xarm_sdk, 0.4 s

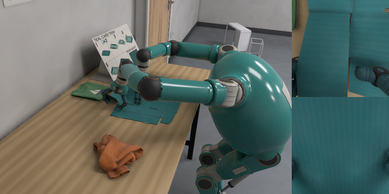R 517 2 816, 0 0 -100, 2 100 0, 126, tips 0 -75 145, 12 75 147, -12 75 146. L 622 175 828, 34 -1 -94, -94 1 -34, 37, tips 0 27 130, 12 -27 131, -12 -27 131. Base. Camera 134 1285 1548, 24 -84 -48, -96 -29 3
right.set_servo_cartesian([517.4, 2.2, 816.0, 179.9, -0.2, 178.8])
right.set_gripper_position(850)
right.move_thumb(0.0, -75.2, 145.4)
right.move_index(11.5, 74.8, 146.5)
right.move_middle(-11.5, 74.7, 146.0)
left.set_servo_cartesian([622.3, 174.7, 828.5, -160.0, -0.4, -90.7])
left.set_gripper_position(251)
left.move_thumb(0.0, 27.4, 129.5)
left.move_index(11.5, -27.3, 130.5)
left.move_middle(-11.5, -26.5, 130.6)
base.move(0.0, 0.0, 0.0)

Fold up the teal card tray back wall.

right.set_servo_cartesian([518.2, 1.7, 806.2, 180.4, -0.3, 178.5])
right.set_gripper_position(793)
right.move_thumb(0.0, -68.6, 148.2)
right.move_index(11.5, 69.9, 148.2)
right.move_middle(-11.5, 72.2, 147.9)
left.set_servo_cartesian([613.6, 175.0, 828.0, -157.1, -0.1, -91.0])
left.set_gripper_position(228)
left.move_thumb(0.0, 27.3, 129.5)
left.move_index(11.5, -19.6, 128.6)
left.move_middle(-11.5, -26.8, 130.7)
base.move(0.0, -0.1, 0.0)
